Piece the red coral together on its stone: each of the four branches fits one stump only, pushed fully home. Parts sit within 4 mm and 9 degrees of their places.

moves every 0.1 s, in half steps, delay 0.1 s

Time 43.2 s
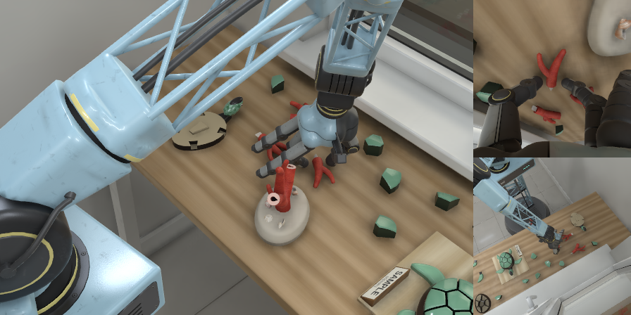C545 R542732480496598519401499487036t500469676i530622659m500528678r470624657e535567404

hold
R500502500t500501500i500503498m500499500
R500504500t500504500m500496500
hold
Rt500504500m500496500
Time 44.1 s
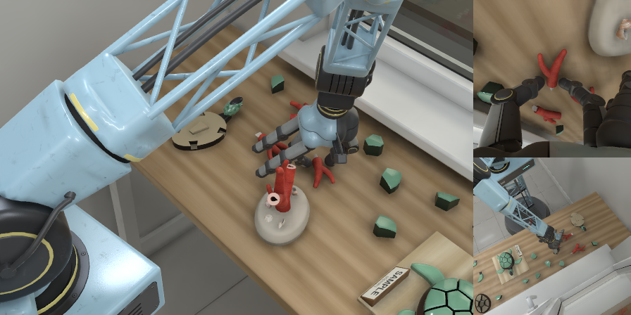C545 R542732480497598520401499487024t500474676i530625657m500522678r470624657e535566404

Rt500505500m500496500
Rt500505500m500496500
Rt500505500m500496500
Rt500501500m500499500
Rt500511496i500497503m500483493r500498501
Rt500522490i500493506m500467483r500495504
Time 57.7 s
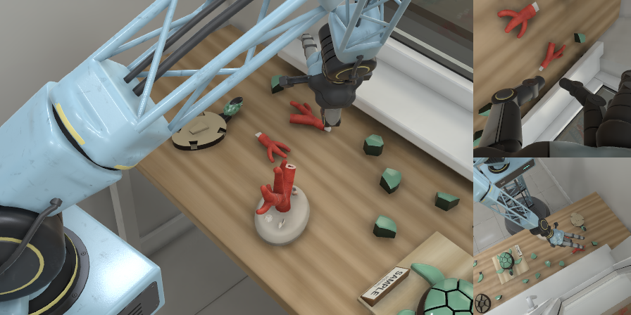C545 R544705499505583555491446583027t500474676i530624657m500524678r470625657e531554393

R499518535487510475500e427480607
R496520532485512474500e425486607
R496520528485512474500e422492602
R493522523485512472500e424500596
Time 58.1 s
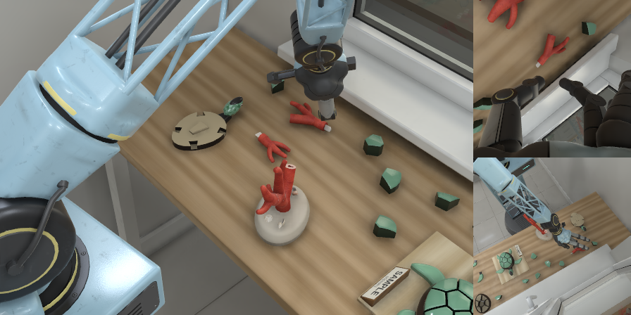C545 R544709506522586547489455589027t500474676i530624657m500524678r470625657e518551413

R492524520484512472500e425508594
R488528519482512471500e430516591
R489532515482510476500e434522586
R492532512487506481500e444526573
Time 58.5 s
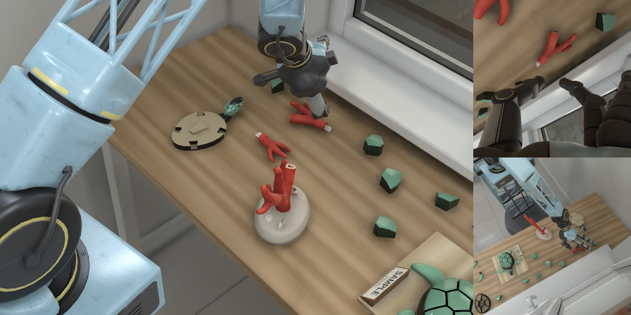C545 R543714510541584535488467594027t500474676i530624657m500524678r470625657e505554430

R495530511491504487500e465526552
R498530508e487528534
R500526506e500524521
R501520503e505518512
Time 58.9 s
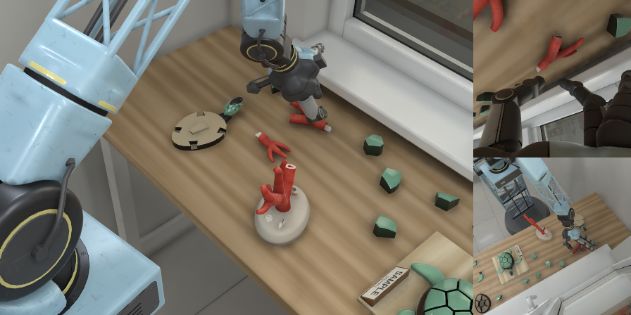C545 R543720511546583531488471595027t500474676i530624657m500524678r470625657e500559438

R499510502e503510505
Re502504501
hold
hold
hold
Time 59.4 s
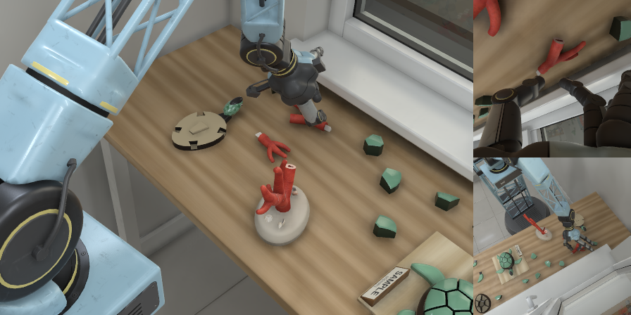C545 R543721512546583531488471595027t500474676i530624657m500524678r470625657e501560438

R501502498t500505499m500497500
R501506498t500506499m500494500
R501508498500502500500m500490500
R501510498t500505500m500496500
R501510498t500505500m500495500
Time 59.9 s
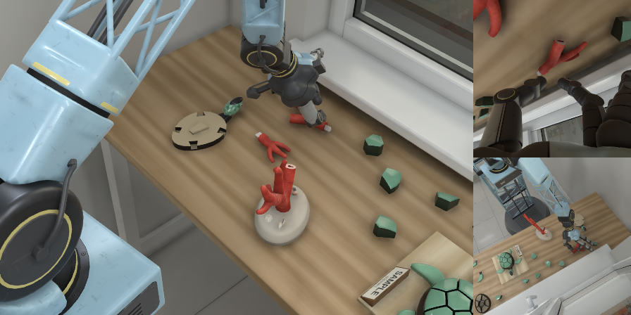C545 R543722511546583531489471595016t500479676i530624657m500518678r470625657e501561439

R503510499501500498500
R503508499t500502499m500495498r500499501
R501508498t500510496i500495504m500483493r500494505
R501508498t500501500i500501500m500499500r500500501
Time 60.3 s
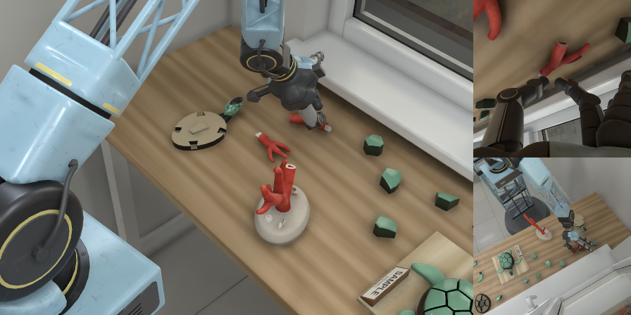C545 R543724511547583531489471595007t500483675i530624657m500513677r470625657e502563439

R500510500t500507498i500497503m500492497r500497503
R500510500t500497502i500503498m500507504r500503498
R500510500t500498501
R500510500r500502498
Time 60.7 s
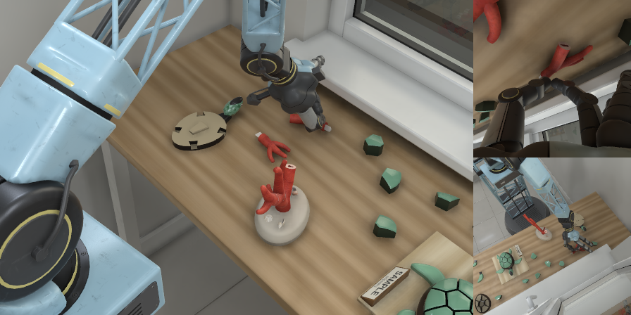C545 R543726511547583531489471595000t500486675i530624658m500509676r470624658e503565440

R500510500m500503501
R500510500i500501499
R500510500r500503497
R500498500t500499501
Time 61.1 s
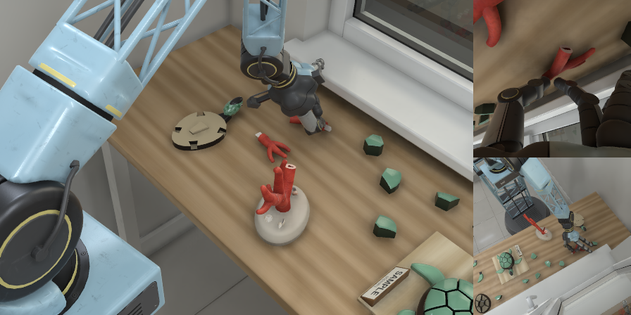C545 R543728511547583531489471595006t500485675i530624658m500514678r470622659e504566440

hold
Ri500502498
hold
hold
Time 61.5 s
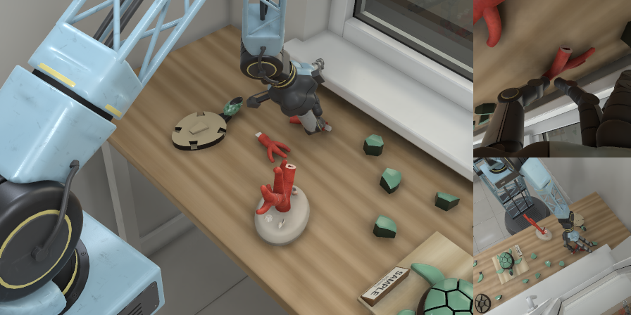C545 R543728511547583531489471595007t500484676i530623659m500514678r470622659e503565440

R500500500
hold
R500502500
R500502500
R500504500
hold
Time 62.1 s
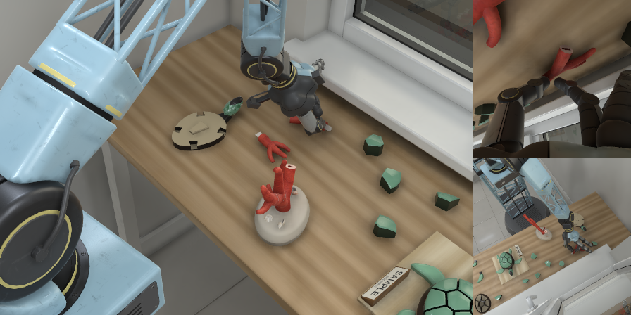C545 R543728511547583531489471595007t500483676i530623659m500514678r470622659e504566440

R500504500500498500500
R500502500500496500500
R501504498500494500500
R501504496500490500500
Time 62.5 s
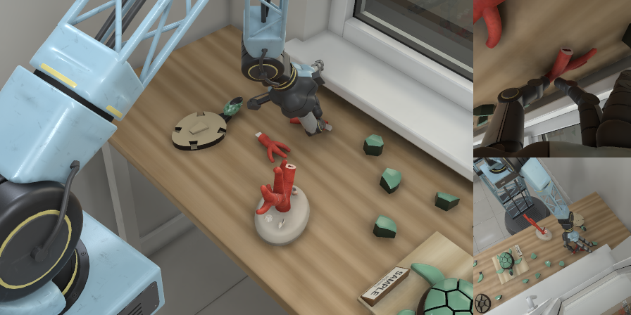C545 R543729511546583532486471595007t500483676i530623659m500514678r470622659e505566440

R501504496500486500500
R503504497500484500500
R504504495500482500500
R504504495500478500500
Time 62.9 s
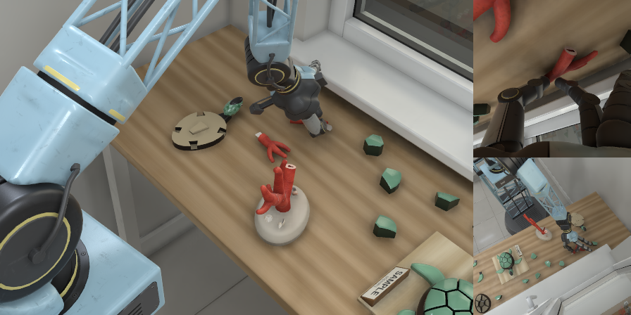C545 R544729510543582537477471593009t500483676i530623659m500515679r470622659e509566436

R504504493499476502500m500498499
R504504493497472501500
R507502492498470499500m500496499
R509504492500468500500m500496498
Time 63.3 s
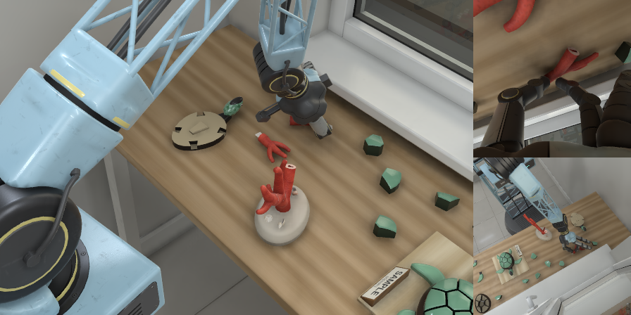C545 R544729509536583543460472587010t500484676i530623659m500517679r470622659e515566430

R509504492499468502500m500495498
R509502490499466502500
R509502492500464500500m500494498
R511504493500462500500m500494498
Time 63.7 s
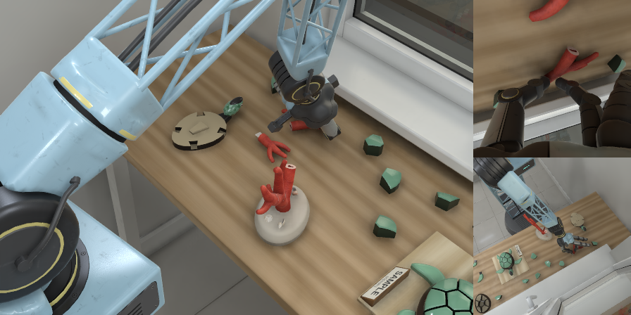C545 R545729508525583550441472576009t500484676i530623659m500516678r470622659e525568421

R513504493500462500500m500494498
R513504493500460500500m500493498
R513504491499460502500
R513504491499460502500m500493498
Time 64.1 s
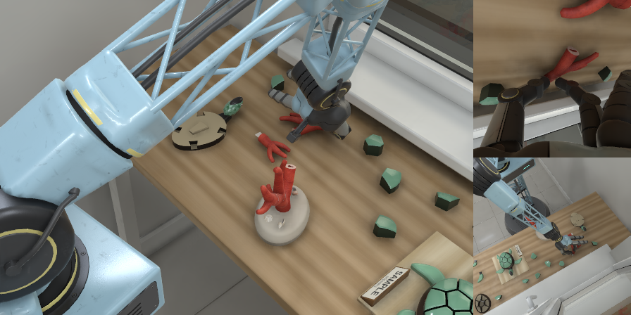C545 R547729507510583555423472557009t500484676i530623659m500516678r470623659e535572409

R513504493500462500500m500492498
R513504493502462501500
R513504493500462500500
R513504493499462502500m500492497
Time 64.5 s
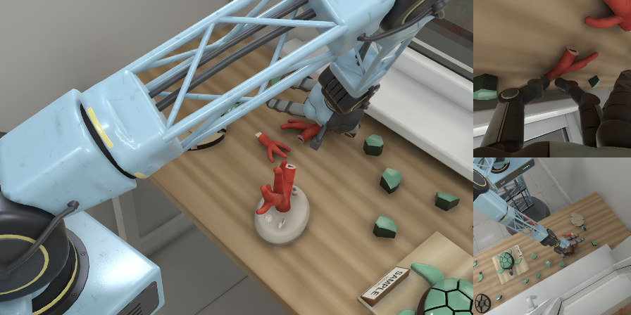C545 R549728506495583556411471535009t500483676i530623659m500515679r470623659e545579397

R512504495500464500500
R512504495500466500500m500492497
R511504497500468500500t500501499
R509504499500470500500
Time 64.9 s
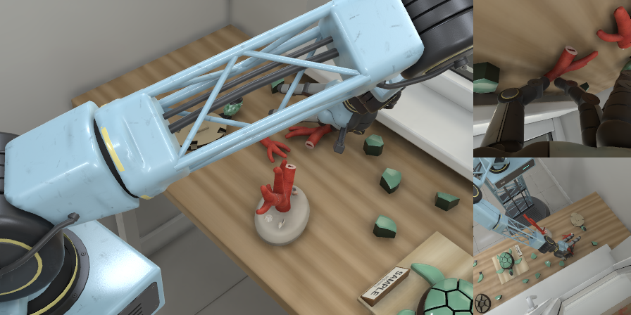C545 R550728506482583553405471513008t500483676i530623659m500514678r470623659e551588389

R509504499500472500500
R509504499500474500500
R509504499500476500500t500502500m500493497
R507504498500478500500
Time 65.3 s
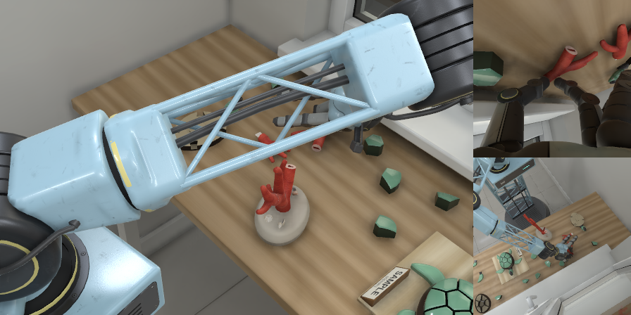C545 R551728505473583549404471496007t500483676i530623659m500514678r470623659e555595385

R505504497500480500500
R504504499500484500500
R504504499500488500500
R504502499498492499500m500494498
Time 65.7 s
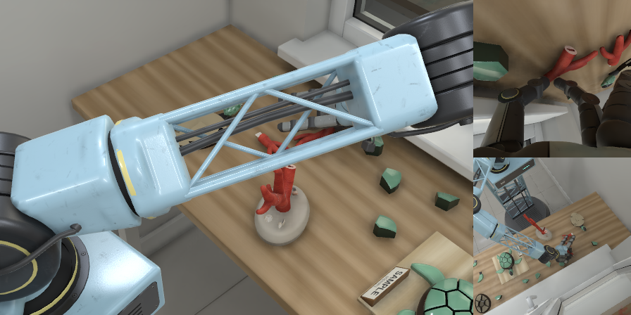C545 R552728505467582546406471485007t500483676i530623659m500513678r470623659e556600384

R503502499498494499500
R502504501500496500500
Rm500495498
Rt500502499
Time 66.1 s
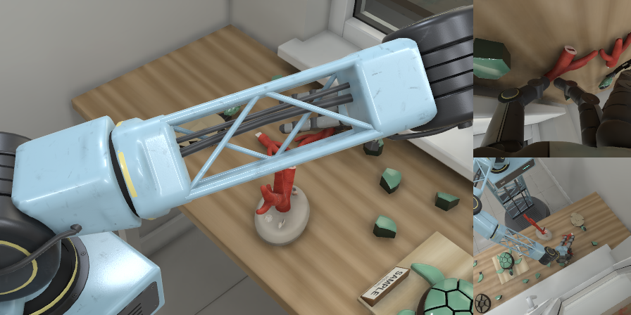C545 R552728505466583545406471482006t500484676i530623659m500513678r470623659e556601384

hold
R500502500
hold
Rm500495498
Rt500501499m500497498
Rt500496500m500501499
Rt500492500m500506499
Rt500486500m500512499
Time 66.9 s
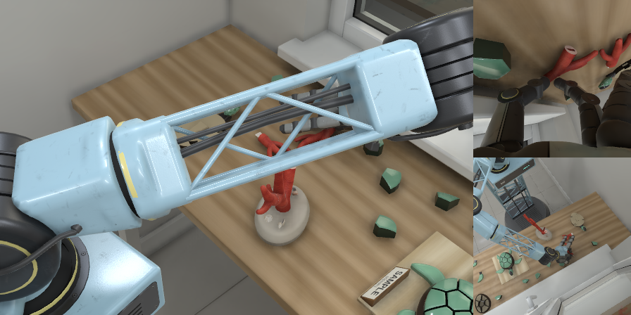C545 R552728505466583545406471482008t500483675i530623659m500514677r470623659e556601384

Rt500485500m500516500
R500500500t500491500m500511501
Rt500496500
Rm500501501
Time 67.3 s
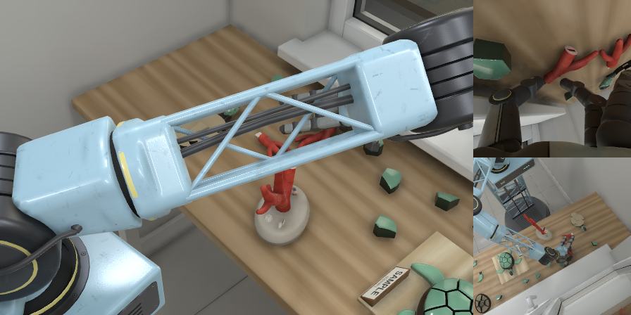C545 R552729505466583545406471482036t500469676i530623659m500528677r470623659e556601384

hold
R500490500
R500480500
R500468500
R500462500498502499500
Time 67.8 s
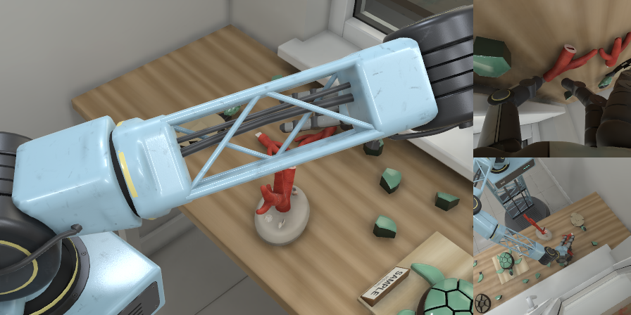C545 R552726505466583545406471482036t500469676i530623659m500528678r470623659e556598384

R498464499495510496500
R496470501489520495500
R492476504485526493500
R492480506484530491500
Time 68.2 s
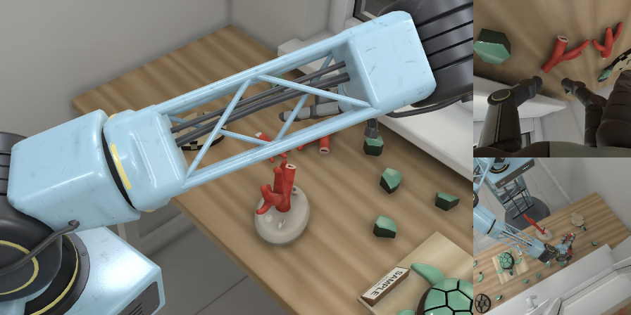C545 R552720505472586544404473492036t500469676i530623659m500528678r470623659e551585388

R492486504484532491500
R491488503484534491500
R492492504482534490500
R492494506482534490500
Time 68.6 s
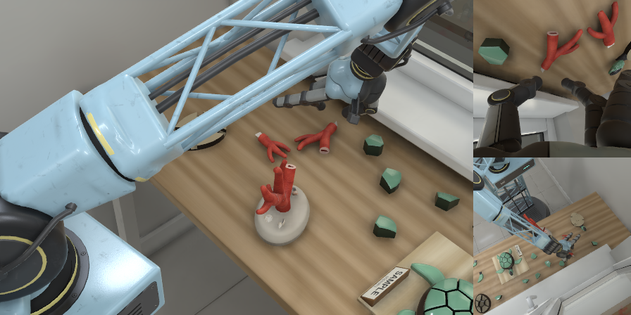C545 R551717506486591539404479517036t500469676i530623659m500528678r470623659e537570402

R492498506482532490500
R492502504482534490500
R494506505482534490500
R492510506482532490500
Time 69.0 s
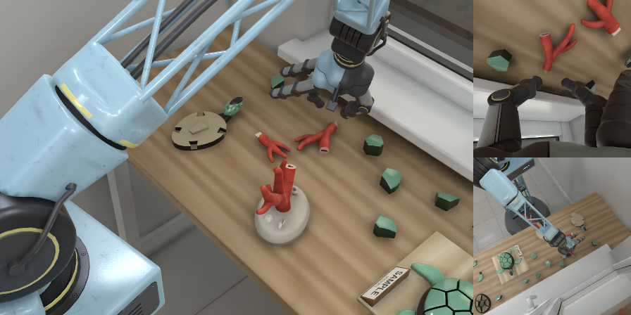C545 R550717506500596529410488541036t500469676i530623659m500528678r470623659e520561420

R494512505484526491500
R497514503488520492500
R497518501492514493500
R498522499495510496500
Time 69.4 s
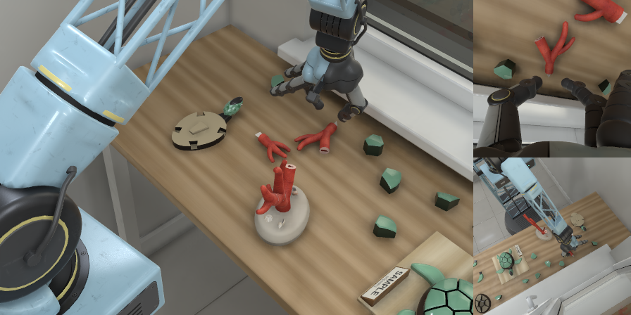C545 R550719507510598519418497557036t500469676i530623659m500528678r470623659e508560432

R498522499
R500518500498502499500
R500512500
hold
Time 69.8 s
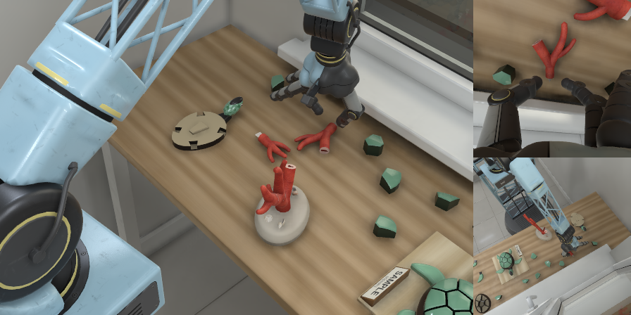C545 R549723507511598517420499560036t500469676i530623659m500528678r470623659e507563436

hold
hold
R500500500
R502504501
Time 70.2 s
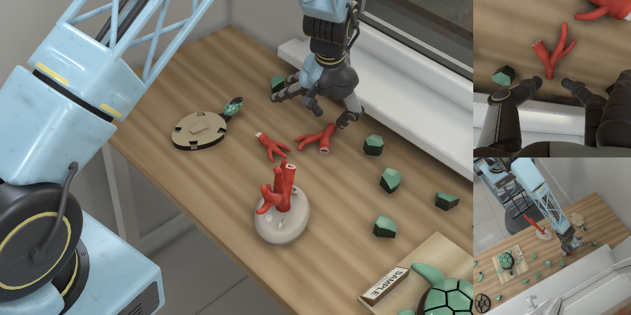C545 R549724507512598517420499560036t500469676i530623659m500528678r470623659e507563436

R502508501
R502512501
R502510501497500501500
R504510501
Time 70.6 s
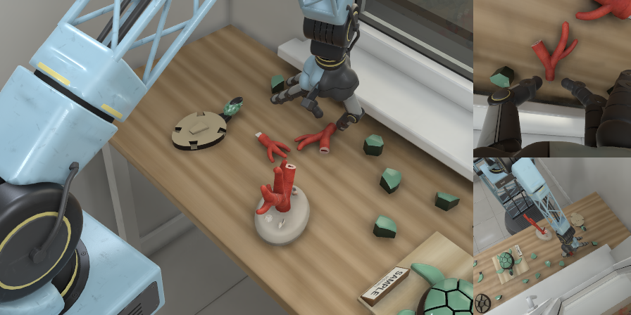C545 R550726507511598516420499560036t500469676i530623659m500528678r470623659e507564436

R504510501
R503512499
R503510499
R502510501
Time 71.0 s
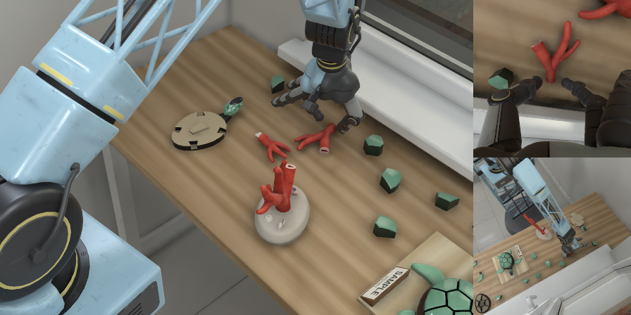C545 R550728507511598516420499560036t500469676i530623659m500528678r470623659e508566437

R502510501
R499510502
R500510500
R500510500
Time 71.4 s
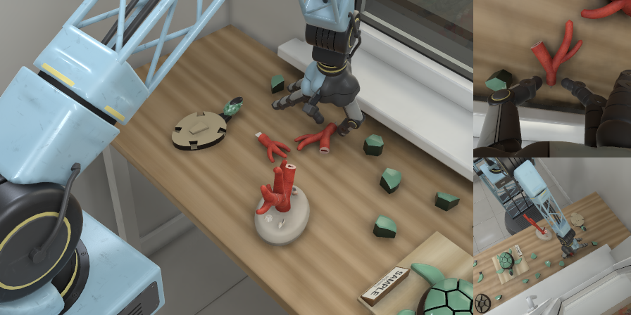C545 R550730508511598516420499560036t500469676i530623659m500528678r470623659e509568438

R500510500
R500510500
R499510502
R502510501
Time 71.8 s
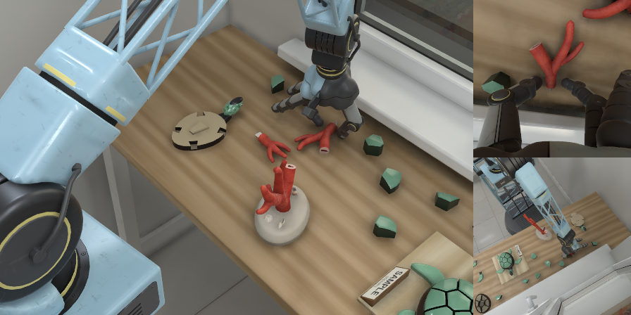C545 R551732507511598516420499560036t500469675i530623659m500528678r470623659e509569439

R500500500
hold
Rt500500501
hold
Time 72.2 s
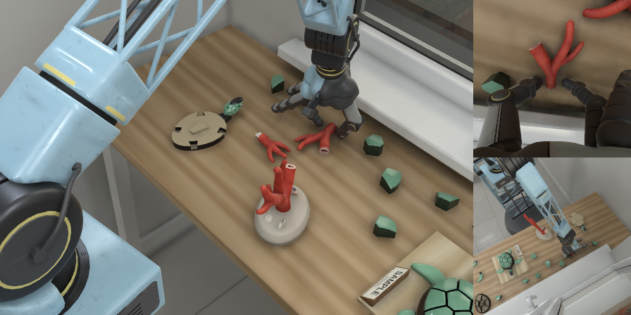C545 R551732508511598516420500560036t500469676i530623659m500528678r470623659e509569439

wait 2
R500502500t500503500i500502498m500498500r500502498
R500504500t500505500m500496500
Rt500505500
Rt500505500m500496500
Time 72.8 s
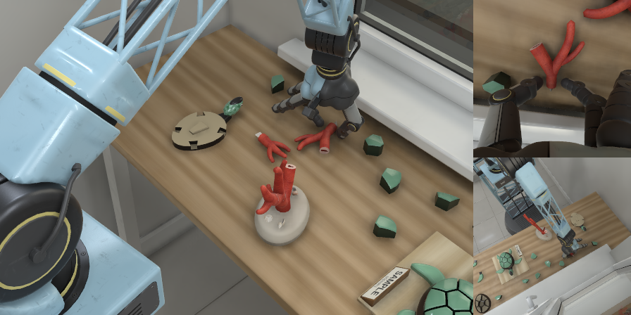C545 R551732507511598516420500560032t500471676i530622659m500526678r470622659e509569439

Rt500505500m500496501
Rt500506500m500496501
Rm500495500
Rt500506500m500494500
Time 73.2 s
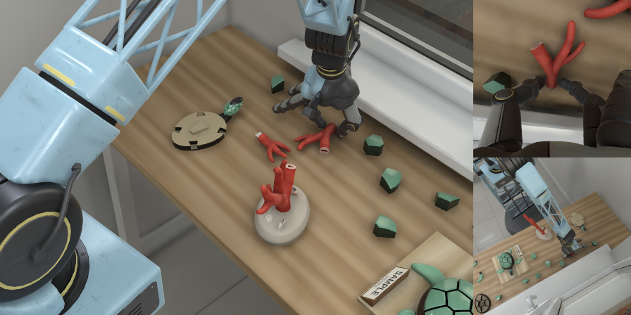C545 R551732507511598516420500560023t500475676i530622660m500522679r470622660e509569439

Rt500506500m500494500
Rt500506500m500494500
R497506501t500507497i500502498m500491496r500502498
Rt500518492i500499501m500474487r500499501
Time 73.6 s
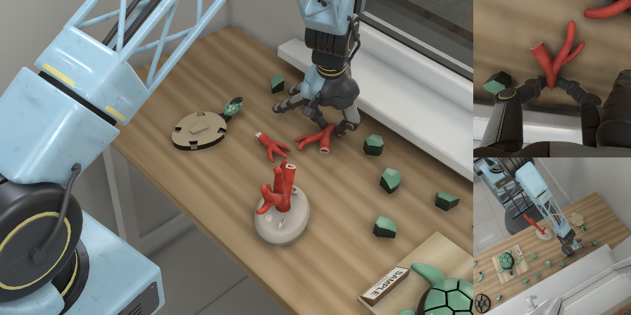C545 R551731507511598516420500560017t500478677i530622660m500518679r470622660e508569439

Rt500528486i500496504m500460476r500496504
Rt500531484i500492506m500457473r500493506
Ri500491507m500457474r500491507
R500502500t500530485i500492506r500492506
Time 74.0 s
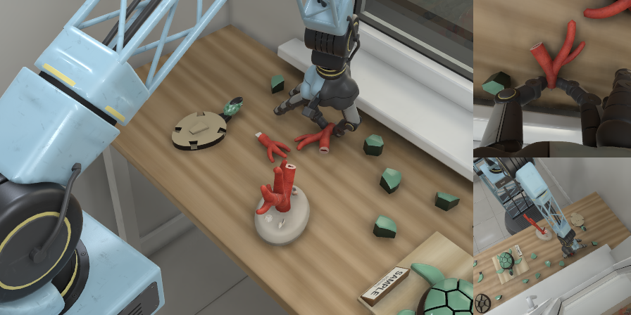C545 R551732508511598516420500560013t500480675i530615665m500516677r470615665e509569439

R500490500i500492505r500493505
R500478500499500502500
R499466497498502506500t500527487i500495503m500459476r500497502
R497464495495506509500t500522490i500492505m500466482r500496503
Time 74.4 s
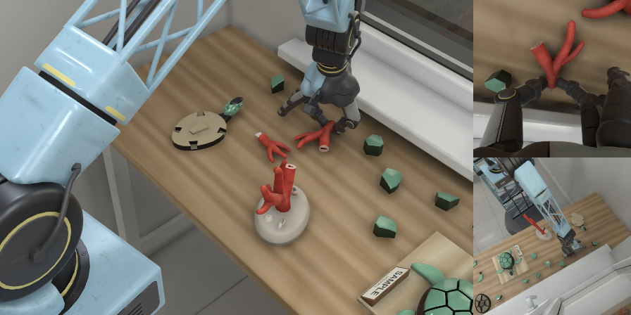C545 R550728507510598515420499560013t500480675i530606671m500516678r470609670e509567437

R499466489491514516500t500517494i500492505m500474488r500494503
R496468486487520523500t500516494r500497502
R495470482485522527500t500520492i500498501m500470485r500500499
R495472482485522529500t500523490i500501499m500466482r500505497
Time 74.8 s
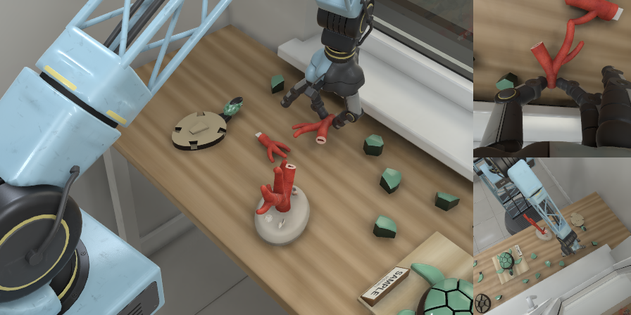C545 R549722505498600507428494569014t500479676i530599675m500517678r470602674e513566433

R493472481485524529500t500526488m500462479
R493474477482524530500t500529486i500500499m500458475r500505497
R491476474482524530500t500530485i500498501m500457473
R492476470482524530500i500497501
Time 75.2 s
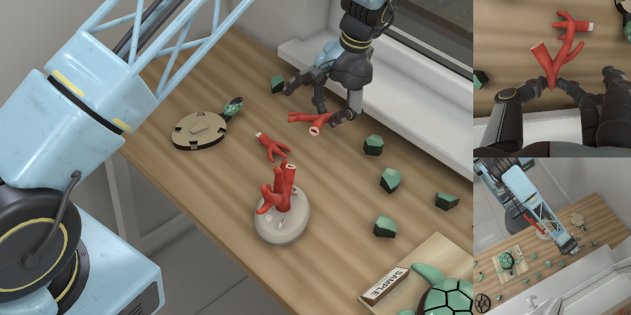C545 R547716500479598498442489581013t500480675i530599674m500516678r470607671e518569429

R490476470484524531500i500496502r500501499
R489474469484524531500
R489476467482524530500
R487476467483524528500
